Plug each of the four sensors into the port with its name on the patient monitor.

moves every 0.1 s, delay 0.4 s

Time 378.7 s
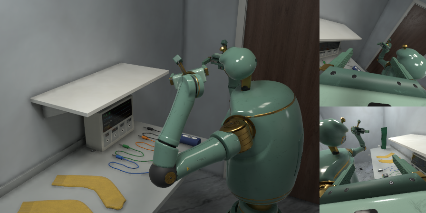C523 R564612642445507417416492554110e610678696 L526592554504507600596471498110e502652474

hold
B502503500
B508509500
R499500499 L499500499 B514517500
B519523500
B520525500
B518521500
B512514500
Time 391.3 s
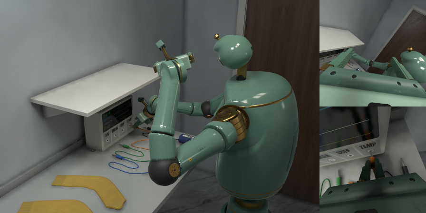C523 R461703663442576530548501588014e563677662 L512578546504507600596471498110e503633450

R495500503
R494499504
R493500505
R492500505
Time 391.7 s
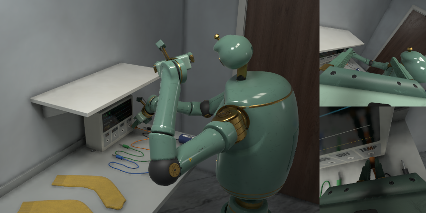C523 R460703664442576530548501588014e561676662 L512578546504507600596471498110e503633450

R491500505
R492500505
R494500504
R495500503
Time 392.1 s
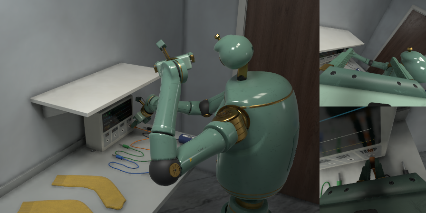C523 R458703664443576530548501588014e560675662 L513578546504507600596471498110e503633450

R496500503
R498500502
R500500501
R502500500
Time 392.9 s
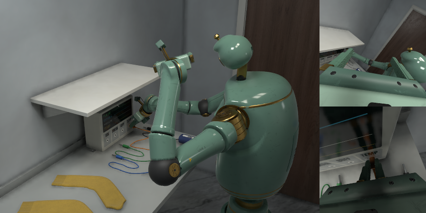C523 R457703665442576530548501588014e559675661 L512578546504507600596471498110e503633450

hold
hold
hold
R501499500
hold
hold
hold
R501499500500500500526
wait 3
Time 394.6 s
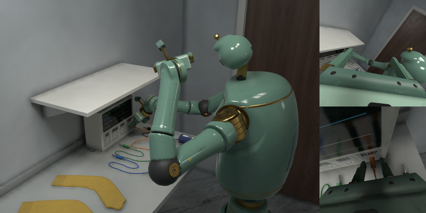C523 R457703665442576530548502588040e559675662 L512578546504507600596471498110e503633450

R537488515
R540498522
R537506523501500500500
R531512520
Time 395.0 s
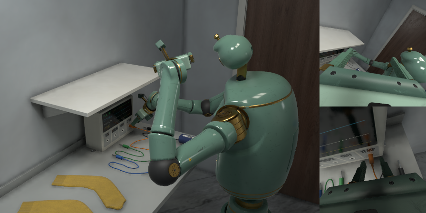C523 R463698664442576530548502588040e562675664 L512578546505507600596471498110e503633450

R523515515
R516515510
R510512506
R506508503
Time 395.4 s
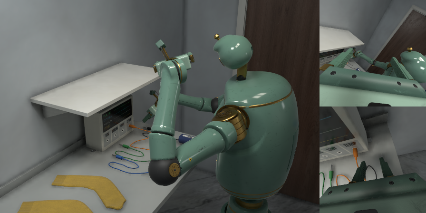C523 R478697673441575531547501588040e577676672 L512578546505507600596471498110e503633450

R503505502
R502502501
hold
hold
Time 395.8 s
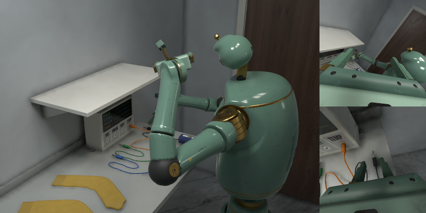C523 R484703677442575531547501588040e586677676 L512578546504507600596471498110e503633450

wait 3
R498507501500500500497
R495515502
R494520502501500500495
R494520503501500500494
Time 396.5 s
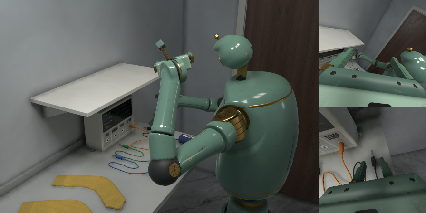C523 R485704677442575531547501588040e587677676 L512578546504507600596471498110e503633450

R496515502
R498509501
R499505501
hold
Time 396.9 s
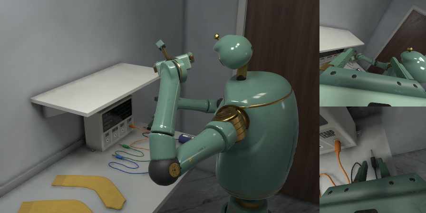C523 R483709678442575531548500588032e586678675 L512578546504507600596471498110e503633450

R500500500500501500500
hold
R501500500500500500469
hold
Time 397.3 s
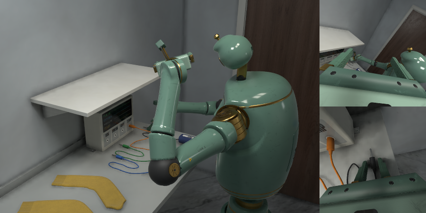C523 R481714678442575531548500588031e585679673 L512578546504507600596471498110e503633450

hold
R500499500
hold
hold
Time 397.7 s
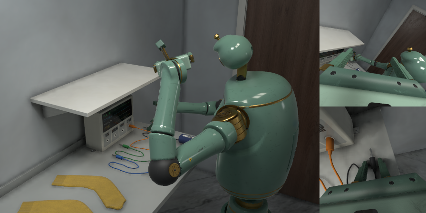C523 R481715678442575531548500588020e585679673 L512578546504507600596471498110e503633450

hold
R500490499e498501498
R499479497
R497466494
R493458490
R485464477
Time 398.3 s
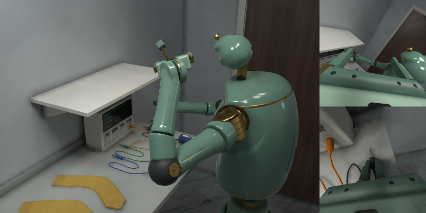C523 R481714678442575531548500588014e585679673 L512578546504507600596471498110e503633450

R476477463
R471490455
R470497452
R472501455
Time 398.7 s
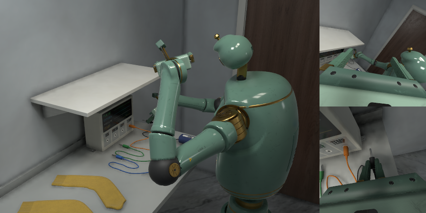C523 R480700675442575531548500588014e582677674 L512578546504507600596471498110e503633450

R474504460
R478510471
R482515483
R488515493
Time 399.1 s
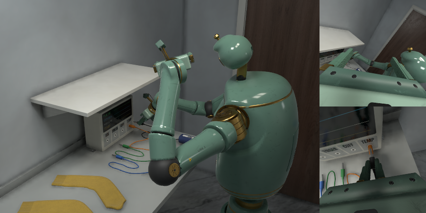C523 R468696657442575532548500588014e566678664 L512578546504507600596471498110e503633450

R494511498
R498506500
R499503500
hold
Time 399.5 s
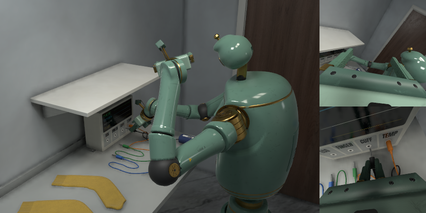C523 R460700646443575532548500588014e557678655 L512578546504507600596471498110e503633450

hold
hold
hold
hold
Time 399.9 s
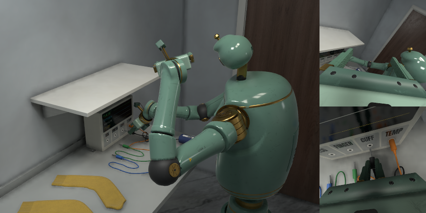C523 R458703646442575531548500588014e556678654 L512578546504507600596471498110e503633450

R500500501
R498500502
R496499503
R495499503
R496499503
R496499503
R496499502
R496500502
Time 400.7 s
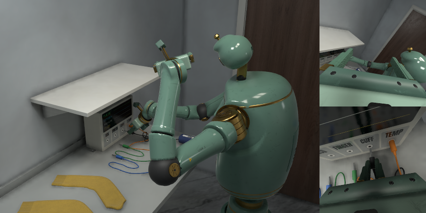C523 R457704647442575532548500588014e555677654 L512578546504507600596471498110e503633450

R496500503
R495499503
R495499503
R495499503
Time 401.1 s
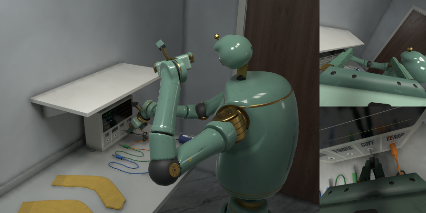C523 R455703648442575531548500588014e554676654 L512578546504507600596471498110e503633450

R495499504
R494500504
R495499504
R494499504
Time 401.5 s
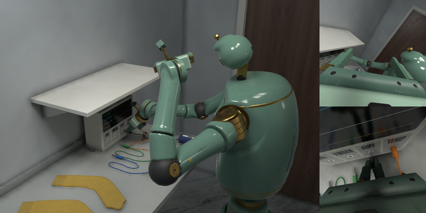C523 R453704649442575531548500588014e553675653 L512578546504507600596471498110e503633450

R493500505
R492500505
R492500506
R492500505
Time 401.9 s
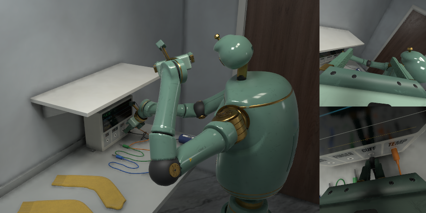C523 R451703649443576531548500588014e551674653 L512578546504507600596471498110e503633450

R494500504
hold
hold
R498499502
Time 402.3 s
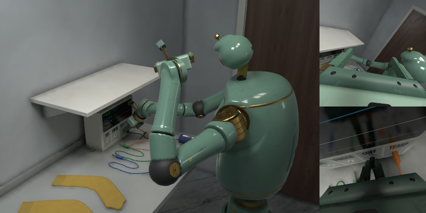C523 R449703650443576531548500588014e550673653 L512578546504507600596471498110e503633450

R500499501
R502499500
R502499499
R502499499
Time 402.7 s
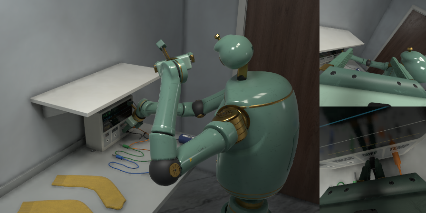C523 R449704651443576531548500588014e550672652 L513578546504507600596471498110e503633450

hold
hold
R501499500
hold
hold
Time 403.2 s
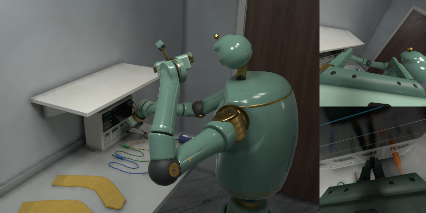C523 R449704651442575531548500588014e550673653 L512578546504507600596471498110e503633450

hold
R501499500
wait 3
R501499500500500500526
hold
hold
R500500500
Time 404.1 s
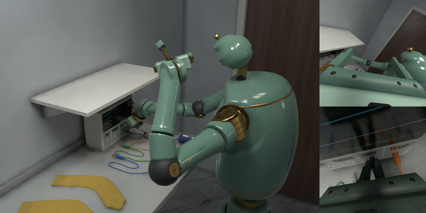C523 R449704651442575531548500588014e550673653 L512578546504507600596471498110e503633450

hold
hold
hold
hold
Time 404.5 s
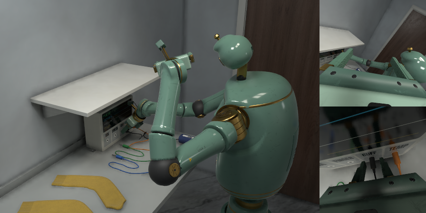C523 R449703651442575531548500588040e550673653 L512578546504507600596471498110e503633450

R506491496
R511483491
R514480478
R513483465500501501500
R508493457501502501500
R504504456501502501500
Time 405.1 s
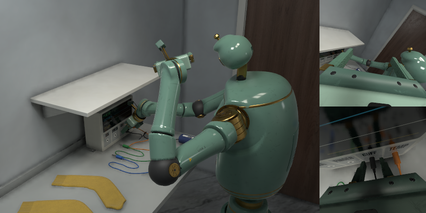C523 R449702650442575531548500588040e551673653 L512578546504507600596471498110e503633450

R502513463501502501500
R502517474
R501515485
R501511491
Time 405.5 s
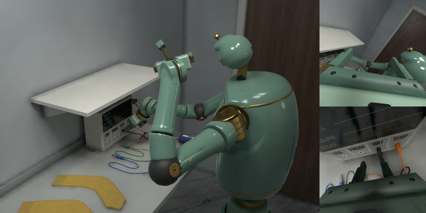C523 R455696638441574532549501587040e551676649 L512578546505507600596471498110e503633450

R501506495
R501503497500500501500
hold
hold
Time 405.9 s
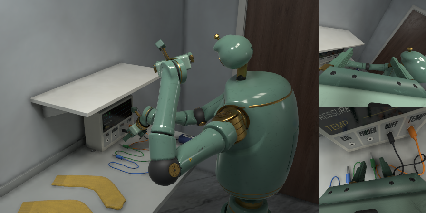C523 R455702626441573534551500586040e550679641 L512578546504507600596471498110e503633450

hold
hold
hold
hold
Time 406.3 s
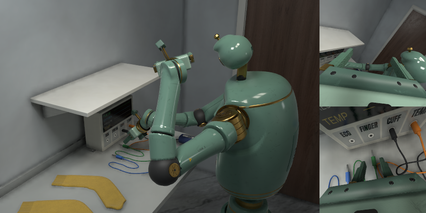C523 R455704625441573534551501586040e550680641 L512578546504507600596471498110e503633450

hold
hold
R501498500
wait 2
R500500500
R500501501500500500496
R498506502
R496513503500500500496
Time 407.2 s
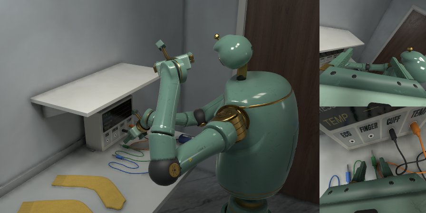C523 R455704625441573534551501586040e550680641 L512578546504507600596471498110e503633450

R494516504
R494516504
R496512503
R498508501
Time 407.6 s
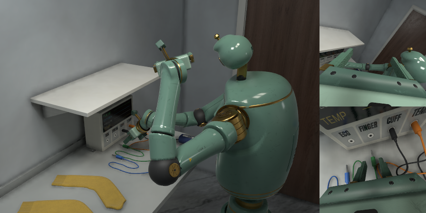C523 R455705625441573534551501586036e550680641 L512578546504507600596471498110e503633450

R499504501
hold
R500500500
R500500500500500500469
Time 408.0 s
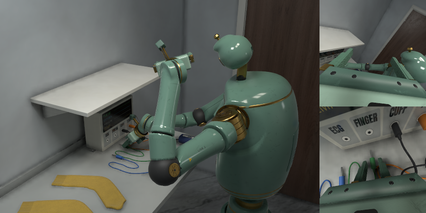C523 R452712627441573534551501586031e550679641 L512578546504507600596471498110e503633450

hold
hold
hold
hold
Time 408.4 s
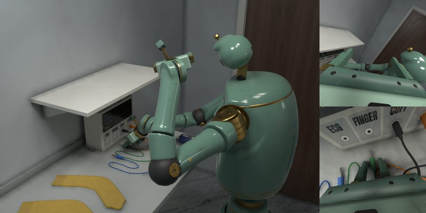C523 R452713627441573534551501586031e550679641 L512578546504507600596471498110e503633450

hold
R500490498
R498481495
R492475488500499500500
R487476481500498500500
R483483479500498500500
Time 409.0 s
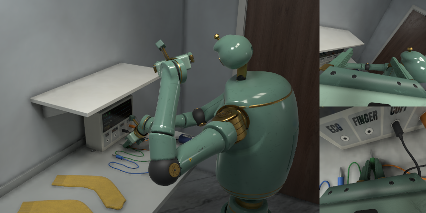C523 R452713627441573534551501586014e549679641 L512578546504507600596471498110e503633450

R482492482
R485498489500499500500
R490500495
R494500499
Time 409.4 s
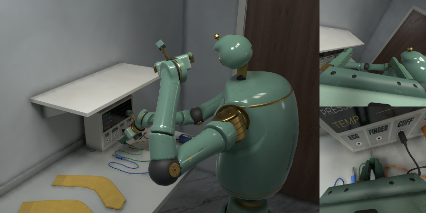C523 R449704622440573533549501587014e545676637 L512578546504507600596471498110e503633450

R497500500
hold
hold
hold
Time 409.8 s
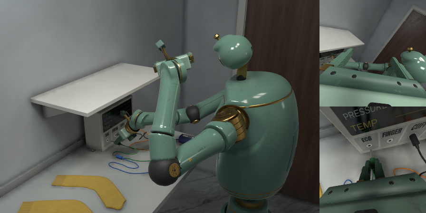C523 R442703617440573532548500588014e540671632 L512578546504507600596471498110e503633450

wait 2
R499499500
R497499501500499500500
R496499502
R496499503
R496499503
R495500503
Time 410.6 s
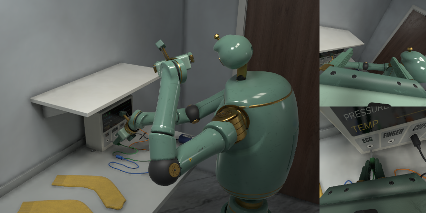C523 R442703617440573532548501588014e539670631 L512578546504507600596471498110e503633450

R495500503
R496499503
R496499503
R495499503
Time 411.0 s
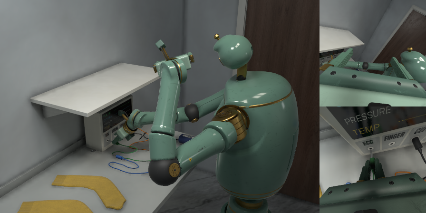C523 R440702618440573532547501588014e538669631 L512578546504507600596471498110e503633450

R495499503
R495499503
R494500504
R493500504
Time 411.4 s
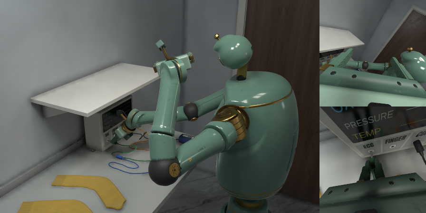C523 R437703619440573532547501588014e537667631 L512578546504507600596471498110e503633450

R494500504
R494500504
R492500505
R491500506
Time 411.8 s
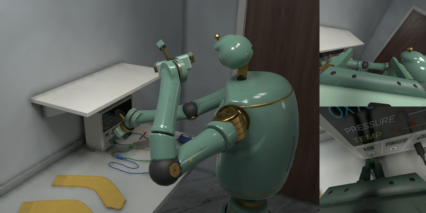C523 R436702620440574532547500588014e536665630 L512578546504507600596471498110e503633450

R490500506
R491500506
R493500504
hold
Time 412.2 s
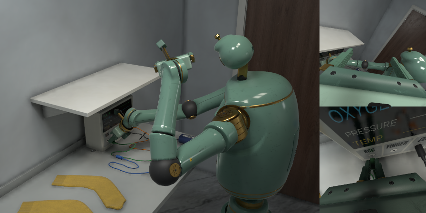C523 R435702621441574532547500588014e535663629 L513578546504507600596471498110e503633450

R497500502500500502500
R499500501
R501500500
R503500499
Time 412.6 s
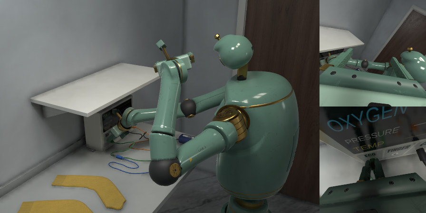C523 R432702622441574531547500588014e533661628 L512578546504507600596471498110e503633450

R503500498
hold
hold
R501499500500500500500
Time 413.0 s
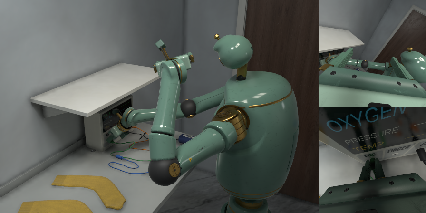C523 R432702622440574531547501588014e534662629 L512578546504507600596471498110e503633450

hold
hold
hold
R501499500500500500527
hold
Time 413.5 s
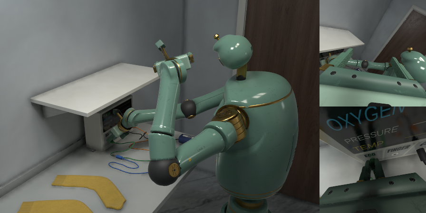C523 R432702622439573532547501588014e534663629 L512578546504507600596471498110e503633450

hold
hold
hold
hold
R506493496
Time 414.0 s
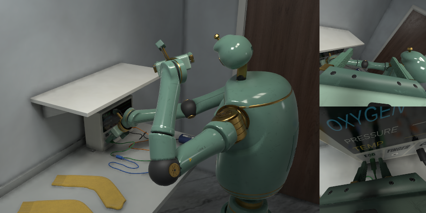C523 R432702622439573532547501588034e534662629 L512578546504507600596471498110e503633450

R511487492
R517483485
R521482478
R524489469500501500500
R524498464501502500500
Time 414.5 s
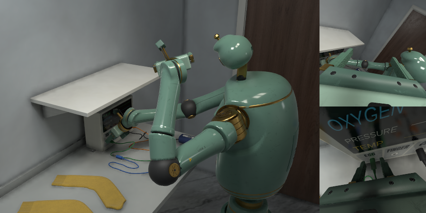C523 R433701622439573532547501588041e535663630 L512578546504507600596471498110e503633450

R521507465
R517513470
R512516479500501500500
R509515486
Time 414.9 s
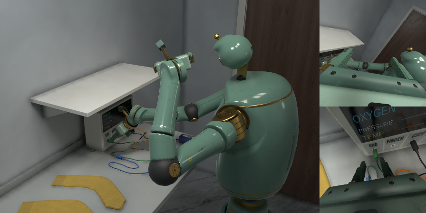C523 R440695615439573531547501588041e538669630 L512578546505507600596471498110e503633450

R506512491
R504508495
R502504498
R501502499
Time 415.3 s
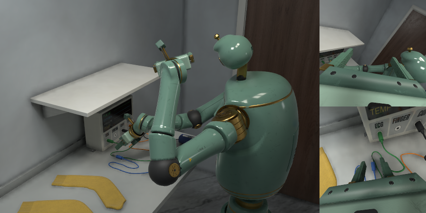C523 R449700601439572533549501587041e541674623 L512578546505507600596471498110e503633450

hold
hold
hold
hold
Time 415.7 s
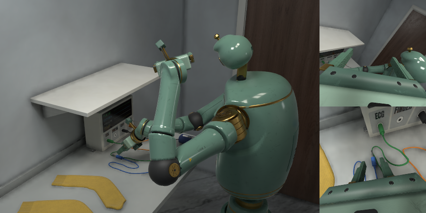C523 R450704599439572533549501587041e542676622 L512578546504507600596471498110e503633450

hold
R498506501500500500496
R495513503500500500491
R494517504
R494516504
R495512503
